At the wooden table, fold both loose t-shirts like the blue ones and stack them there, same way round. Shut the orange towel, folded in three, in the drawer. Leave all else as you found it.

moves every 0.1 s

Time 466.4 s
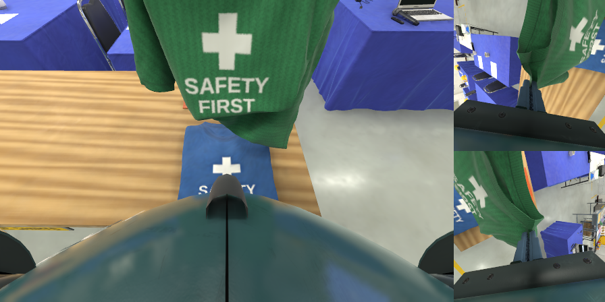C554 R527491341499576565506436576004e593484286 L471493343499576565493565424003e406486288 E500554

R502465513510503502500 L501464515510502501500
R501464514510502502500 L501464516510502501500
R501467514509502501500 L501466516509502501500
R501479508506502501500 L502479510506501501500
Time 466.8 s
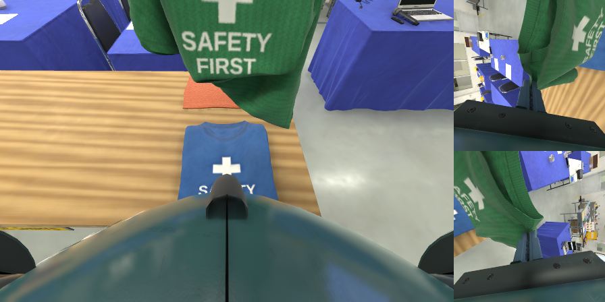C554 R527477347500567574510427567004e588480285 L471478349500567574489574433003e411482287 E500554

R500493503
R500500501501500500500
R500501500 L499500500
hold
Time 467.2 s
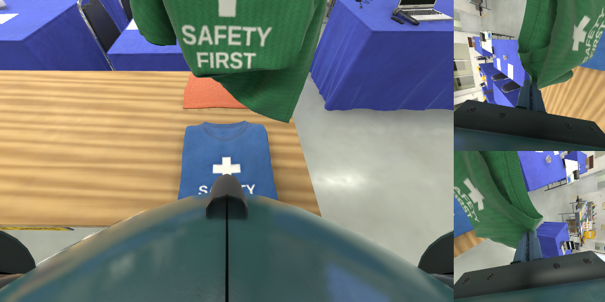C554 R527476347500566575511426566004e588480285 L471477350500566575489574434003e411482287 E500554

hold
Re500497497 Le500497497
R500496500e500494497 L500497500e500494497
R500489499e500489499 L500490499e500489499
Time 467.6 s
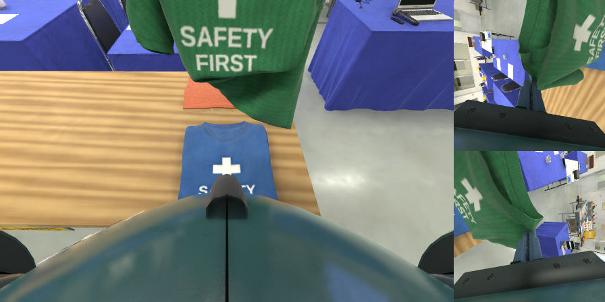C554 R527476347500567575511426566004e588480284 L471477350500566575489574434003e411481286 E500554

R500483499e500483500 L500483499e500483500
R500478500e499479500 L500477500e502479500
R500474500e498478500 L500474500e503478500
R500475500e498478500 L500476500e502478500
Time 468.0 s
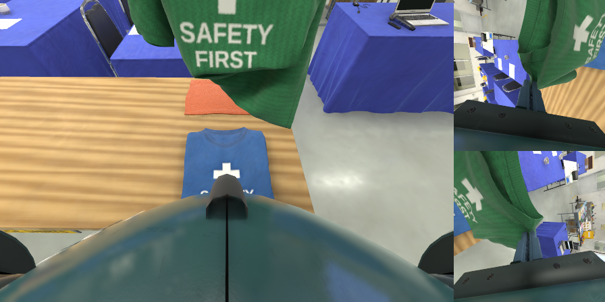C554 R527475347500567575511426566004e587480284 L471476350500567575489574434003e412482286 E500554

R500478500e500479500 L500479500e500479500
R500480500e501479500 L500481500e500479500
R500480500e501479500 L500480500e500479500
R500479500e500479500 L500479500e500479500
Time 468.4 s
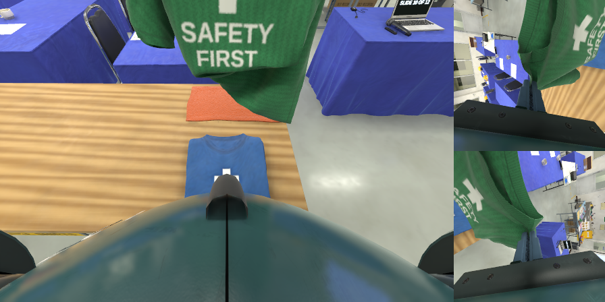C554 R527475347500567575511426566004e587480284 L471476350500567575489574434003e412482286 E500554

R500479500e500479500 L500478500e500479500
R500479500e500479500 L500479500e500479500
R500481500e501480500 L500481500e499480500
R500486500e503482500 L500487500e497482501
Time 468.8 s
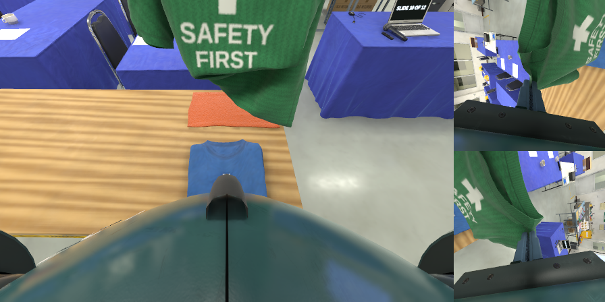C554 R527475347500566575511426566004e587480284 L471476350500566575489574434003e412482286 E500554

Re503490500 L500494500e497490501
R500499500
hold
hold
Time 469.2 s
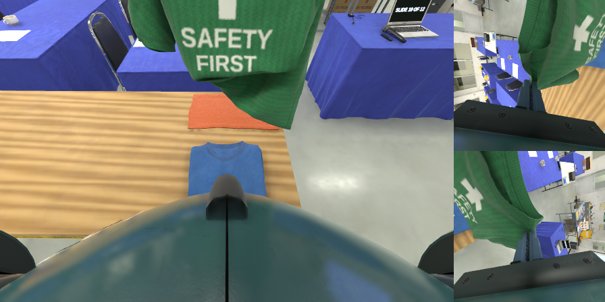C554 R527477348500567575511426566004e588479284 L471478350500567575489574434003e411481287 E500554

R500498499
hold
hold
hold
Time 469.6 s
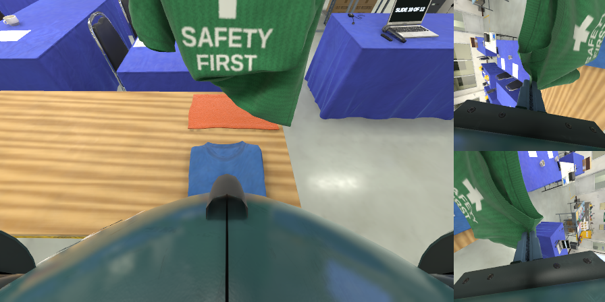C554 R527477347500567575511426566004e588479284 L472478350500566575489574434003e411481287 E500554

hold
hold
hold
hold
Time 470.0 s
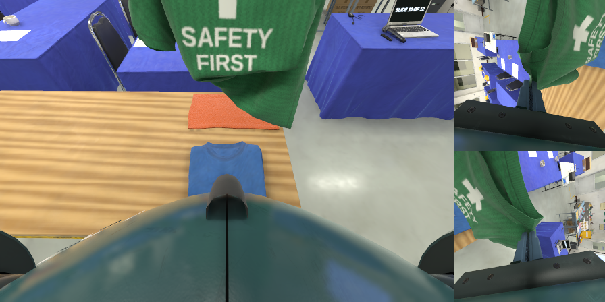C554 R527477347500567575511426566004e588479284 L472478350500566575489574434003e411481287 E500554

hold
hold
hold
hold
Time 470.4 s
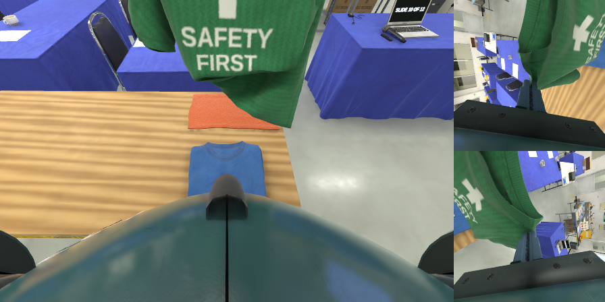C554 R527477347500567575511426566004e588479284 L472478350500566575489574434003e411481287 E500554

hold
hold
hold
hold
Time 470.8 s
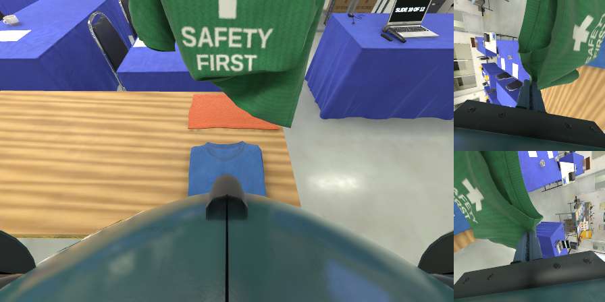C554 R527477347500567575511426566004e588479284 L472478350500566575489574434003e411481287 E500554

hold
hold
hold
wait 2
E500492
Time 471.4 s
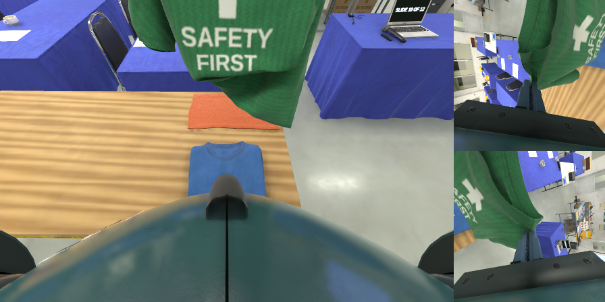C554 R527477347500567575511426566004e588479284 L472478350500566575489574434003e411481287 E500554

E500468
E500434
E500404
E500387
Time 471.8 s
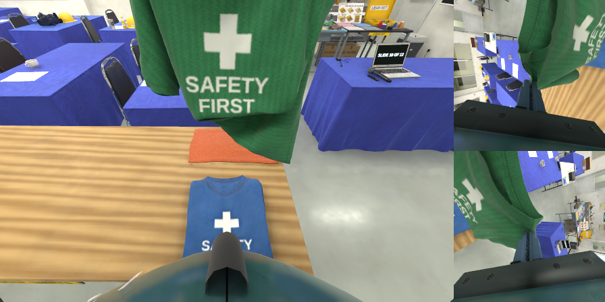C544 R527479345500567575511426566004e588482282 L471480347500566575489574434003e411484284 E500544

E500388
E500409
E500443
hold
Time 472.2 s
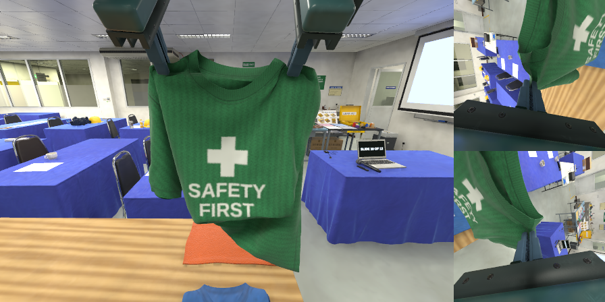C517 R527489341500567575511426566004e588491278 L471490343500566575489574434003e411493280 E500517

hold
hold
hold
hold
hold
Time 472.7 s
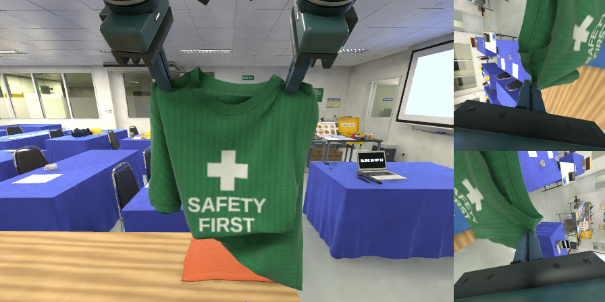C515 R527489341500567575511426566004e588492278 L471491343500566575489574434003e411494280 E500515

R501501496499506503500 L502501508500507502500
R503503491498511506500 L504503517501514504500
R503504490498513507500 L506504521501516504500
R503504491498514508500 L509504520501516504500
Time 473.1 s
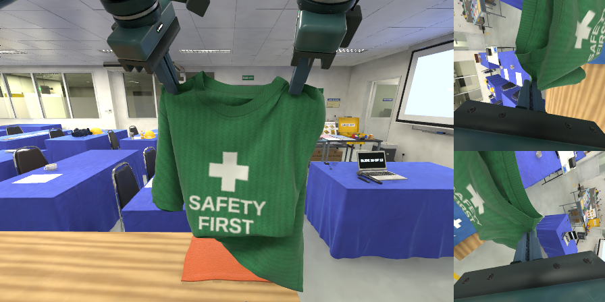C515 R528491338506569572528429565004e588491277 L474492350511567574473573438003e411497283 E500515

R503505491497514508500 L511505519501516504500
R503505490497513507500 L512505518501516505500
R502506491497513507500e497493492 L513506517501516505500
R502506492497513507500e498491488 L515506516501516504500
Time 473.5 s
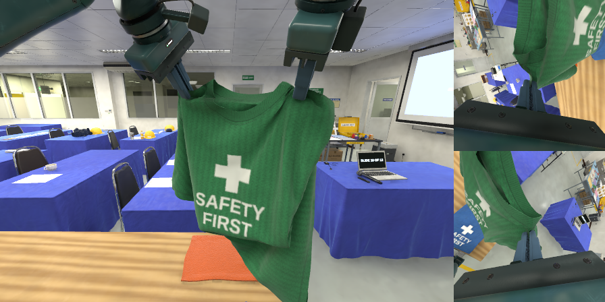C515 R529493334511573568546436562004e586489276 L478494357522567571456571446003e413501288 E500515

R503506492498513508500e498494492 L516506515501516504500
R503507492498514508500e499497497 L516507515501516504500
R504508492497514507500 L517508515501516504500
R503508493497513507500 L518507514502516504500
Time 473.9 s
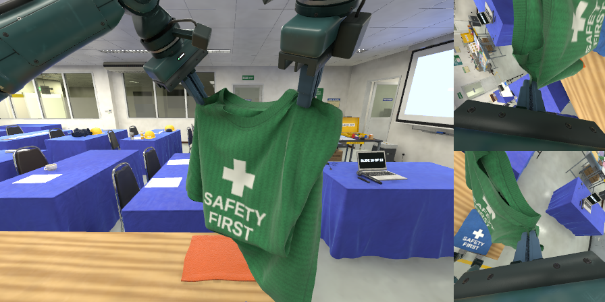C515 R531497330516578561566446552004e586488273 L486498365535569564438568461003e417504293 E500515

R503508493498513507500 L518508512502516504500
R503508494498513508500 L520508511502516504500
R503508494499514508500 L521508511503515503500e514505508
R503509495501515507500 L522509510504514501500e512506508
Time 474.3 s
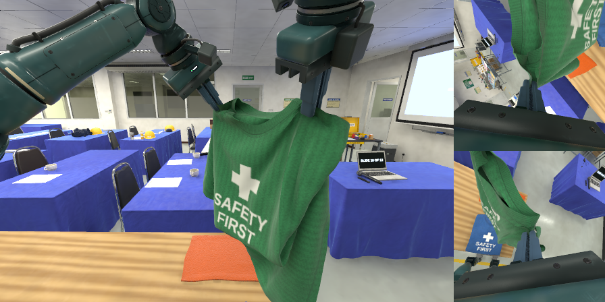C515 R532501328519581556582456537004e586488274 L495502370546569556427565480003e423507297 E500515

R503510494502515507500 L524510509505514501500e512509508
R502511494502515507500 L526511509505514501500
R503511495502515507500 L529511510505514500500
R503512495502514507500 L532512509505514500500
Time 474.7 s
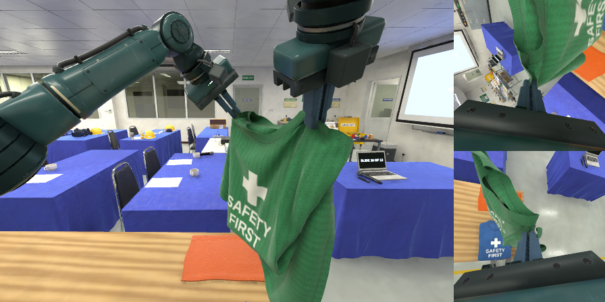C515 R533506326522582553592464516004e587488273 L507507374557565550424565500003e430511301 E500515

R503513495502514507500e504499496 L533513508506514501500
R503513496503515507500 L535513507506514501500
R503513496503515507500 L536513507505513500500
R503515496502515508500 L538514507505513500500
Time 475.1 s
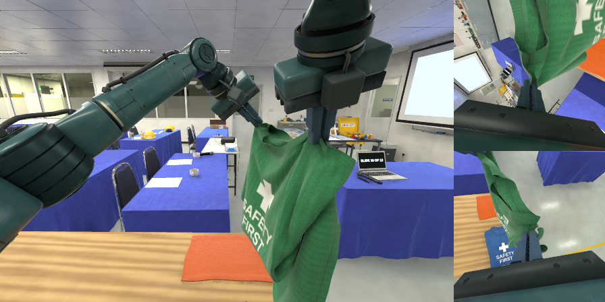C515 R535512324525582551597475494004e589488272 L523513377566563542426564521003e443516305 E500515

R503516497502515508500 L539515506505514501500
R503514497502514507500 L538513505505513501500
R502508498501508504500 L524508502504508500500
hold
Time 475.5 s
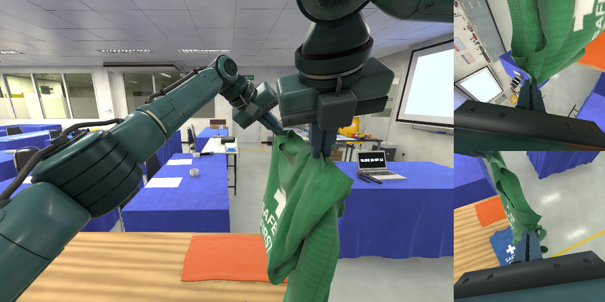C515 R536517323526584549596483478004e590490272 L536518378571562535429561535003e459518303 E500515

R498500499
hold
R500500500500501500500
R501499500 L501500500
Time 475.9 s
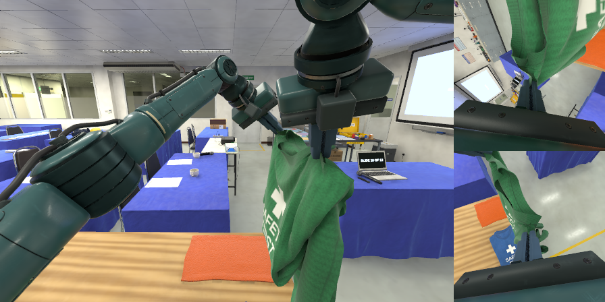C515 R535517323526584548596483478004e590490272 L535518379571561535429561536003e459518303 E500515

R500499500500500500500
hold
E500507
E500530
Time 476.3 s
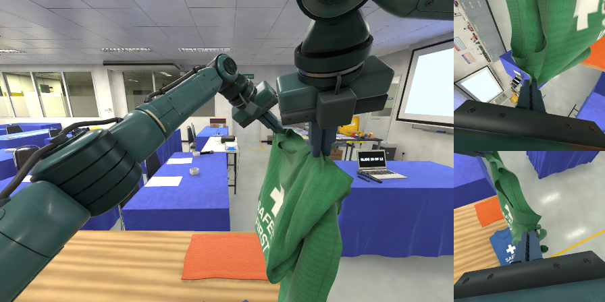C516 R535516323526584548596483478004e591489272 L535518379571561535429561536003e459518303 E500516

E500562
E500591
E500604
E500597
